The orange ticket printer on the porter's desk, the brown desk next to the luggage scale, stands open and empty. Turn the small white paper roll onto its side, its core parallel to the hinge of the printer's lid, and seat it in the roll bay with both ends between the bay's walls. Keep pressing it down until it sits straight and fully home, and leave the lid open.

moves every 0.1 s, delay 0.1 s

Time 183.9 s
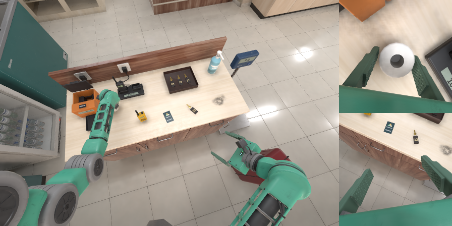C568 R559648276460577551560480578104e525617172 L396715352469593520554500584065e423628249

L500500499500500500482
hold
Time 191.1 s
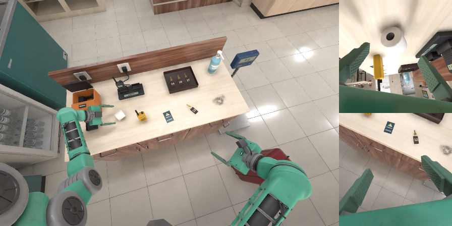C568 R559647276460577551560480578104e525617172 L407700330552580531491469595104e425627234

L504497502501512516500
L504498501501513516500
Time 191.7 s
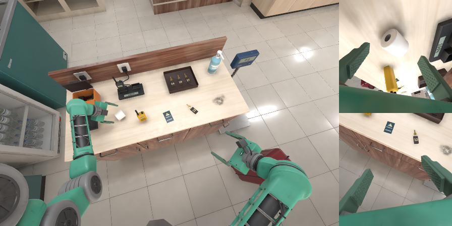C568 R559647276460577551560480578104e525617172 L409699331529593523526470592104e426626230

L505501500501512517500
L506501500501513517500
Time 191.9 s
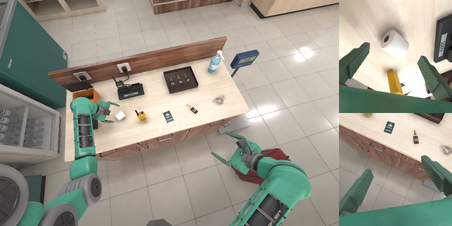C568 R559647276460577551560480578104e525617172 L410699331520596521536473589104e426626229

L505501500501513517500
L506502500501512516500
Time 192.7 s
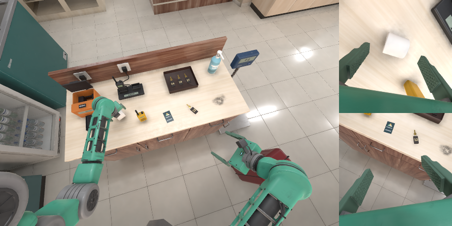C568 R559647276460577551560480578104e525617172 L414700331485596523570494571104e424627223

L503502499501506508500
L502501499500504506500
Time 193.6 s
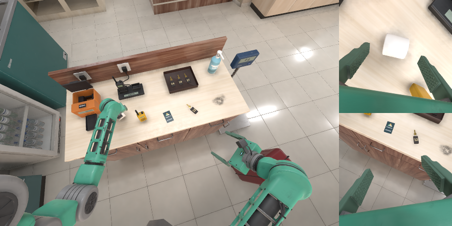C568 R559647276460577551560480578104e525617172 L414704332478595524574501567104e424627224

L497517504
L498510502
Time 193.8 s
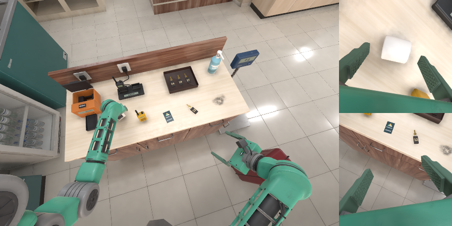C568 R559647276460577551560480578104e525617172 L413708333478595524574500567098e424628225

hold
hold
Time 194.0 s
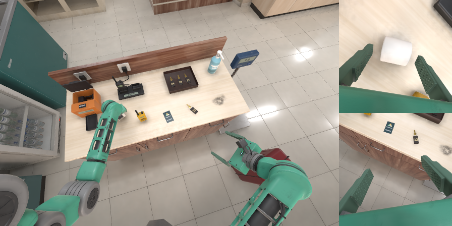C568 R559647276460577551560480578104e525617172 L413709333478595524574500567081e424628226

L500500500500500500463
hold
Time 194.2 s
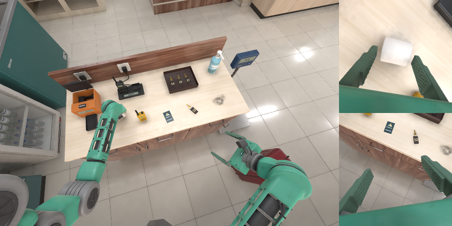C568 R559647276460577551560480578104e525617172 L413709333478595524574500567067e424628226

hold
hold
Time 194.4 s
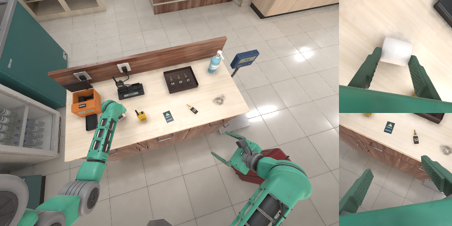C568 R559647276460577551560480578104e525617172 L413709333478595524574500567056e424628226

hold
hold
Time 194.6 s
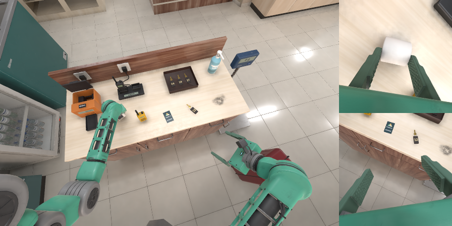C568 R559647276460577551560480578104e525617172 L413709333478595524574500567055e424628226

L500500500
hold
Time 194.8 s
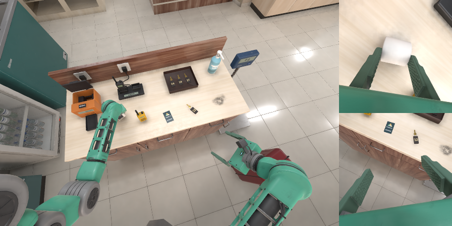C568 R559647276460577551560480578104e525617172 L413709333478595524574500567054e424628226

hold
L499486500500502500500
L497471501500504499500
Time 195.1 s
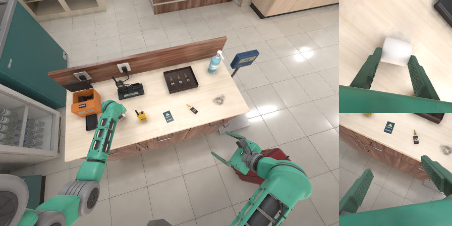C568 R559647276460577551560480578104e525617172 L413709333478595524574500567054e424628226

L492455503499507499500
L487450504498508499500
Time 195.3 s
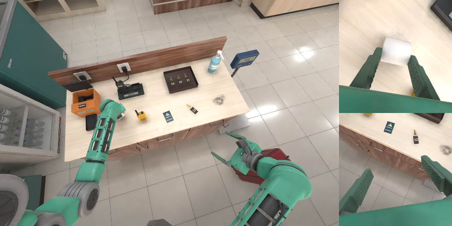C568 R559647276460577551560480578104e525617172 L413704333479595525576500565054e424627224

L479448508498510499500
L471451510498510499500
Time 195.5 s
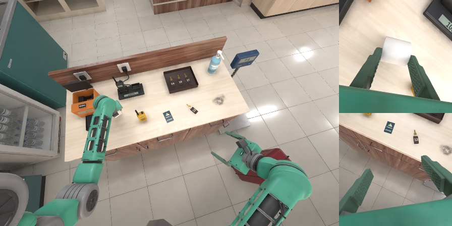C568 R559647276460577551560480578104e525617172 L410694334481595525579500561054e425626224

L462459514498511499500
L456466516498510500500
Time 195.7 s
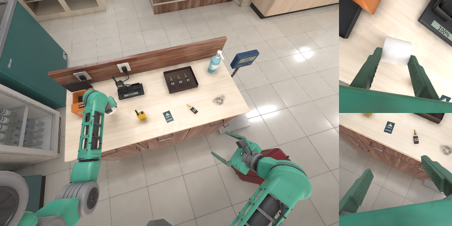C568 R559647276460577551560480578104e525617172 L403683336484596525584500554054e425625228

L451476518498510500500
L447482519498509500500
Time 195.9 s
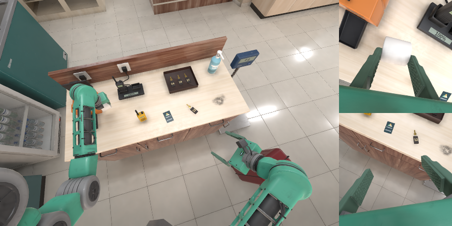C568 R559647276460577551560480578104e525617172 L395677339486596525588500547054e425625234

L445490520498509499500
L445494520499509499500
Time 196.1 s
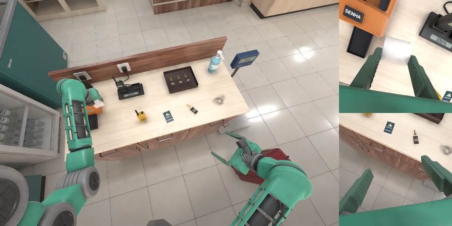C568 R559647276460577551560480578104e525617172 L384674343488596524591501542054e422624241

L447498520499508500500
L450500518499507500500
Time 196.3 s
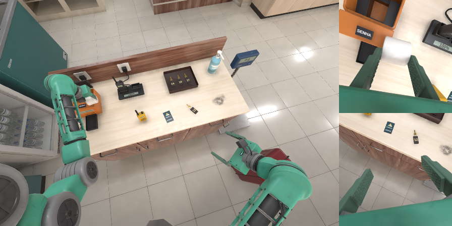C568 R559647276460577551560479578104e525617172 L374673347491597524593500536054e418623248

L456502517499505500500
L462503514500504500500
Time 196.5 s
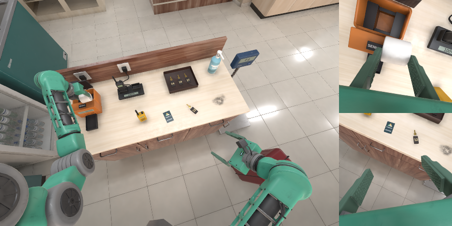C568 R559647276460577551560479578104e525617172 L364673350492597523595500532054e413622254

L470504511500503500500
L477504509500503500500
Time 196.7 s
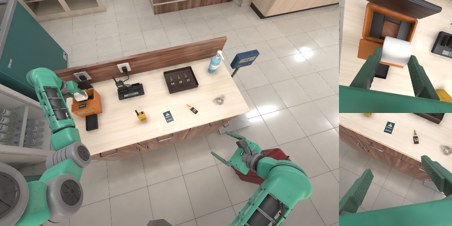C568 R559647276460577551560479578104e525617172 L357674353493597523596500529054e410620258

L487502506
hold
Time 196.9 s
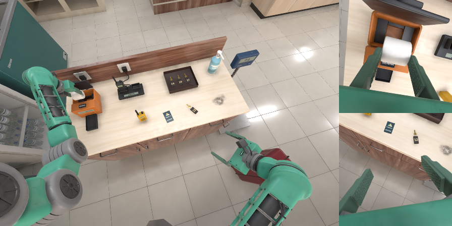C568 R559647276460577551560480578104e525617172 L353674354494597523596500527054e407620261

hold
hold
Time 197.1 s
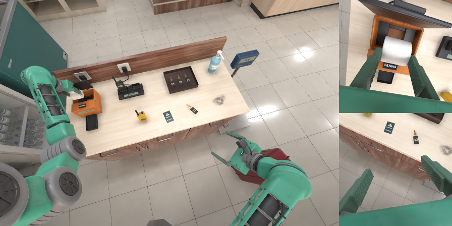C568 R559647276460577551560480578104e525617172 L352674354494597523596500527054e407620260

L500499500
hold
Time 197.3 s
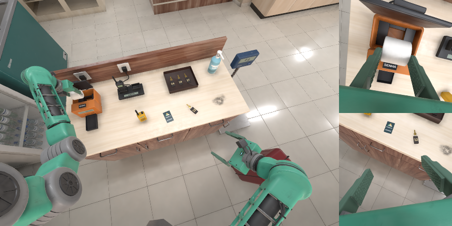C568 R559647276460577551560480578104e525617172 L352674355494597523596500527054e407620260

L500501501499500500500
L498510508497500499500
L496519516495500499500
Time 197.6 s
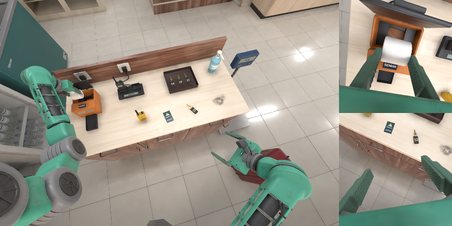C568 R559647276460577551560480578104e525617172 L352675355494597522596500527054e407619262

L495528518494500499500
L496531514495499499500
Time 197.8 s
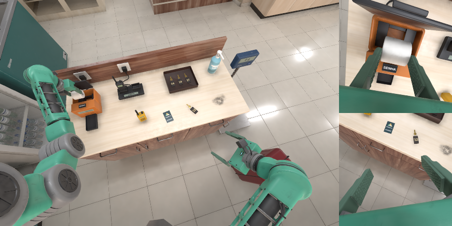C568 R559647276460577551560480578104e525617172 L351679358495598519596500527054e404617268

L498534507496499499500
L499532503
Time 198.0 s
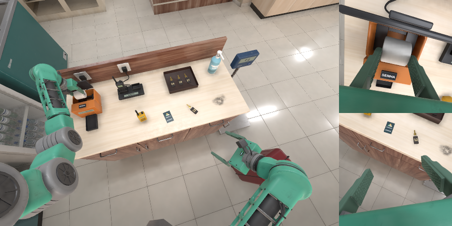C568 R559647276460577551560479578104e525617172 L351684360495599516596500527054e403616270

L500527501499500500500
L501523499
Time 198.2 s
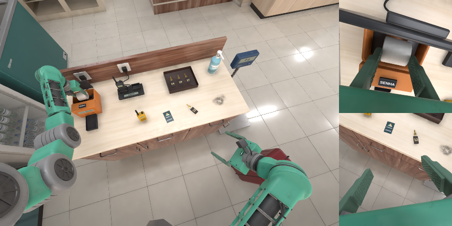C568 R559647276460577551560479578104e525617172 L350692361496599514596500528054e401616273

L501520500
L500519500
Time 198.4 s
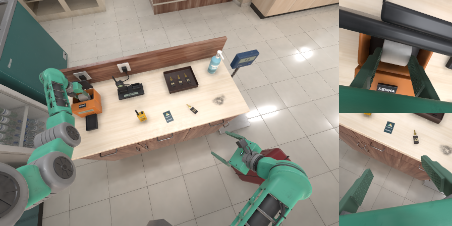C568 R559647276460577551560480578104e525617172 L350696361496599513596500528054e401616273

L500518500
L499518500
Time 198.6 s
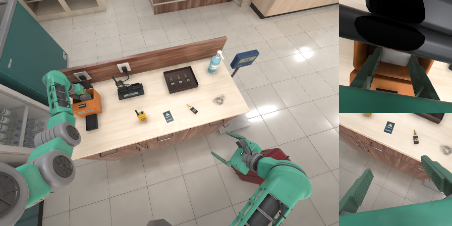C568 R559647276460577551560480578104e525617172 L350700361496599513596500528054e401616274

L500516499
L500513500
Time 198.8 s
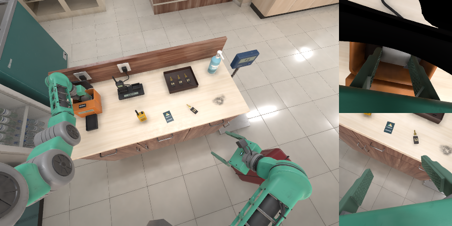C568 R559647276460577551560480578104e525617172 L350703361496599513596500528054e400616274

L500509500
L500507500
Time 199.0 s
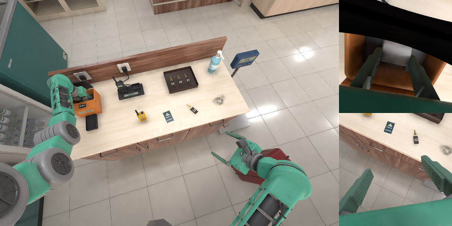C568 R559647276460577551560480578104e525617172 L350705361496599513596500528054e400616275

L500505499
hold
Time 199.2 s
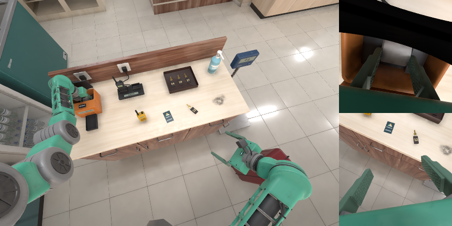C568 R559647276460577551560480578104e525617172 L350706361496599514596500528054e400616275

hold
L501501499
L500500500500500499514
hold
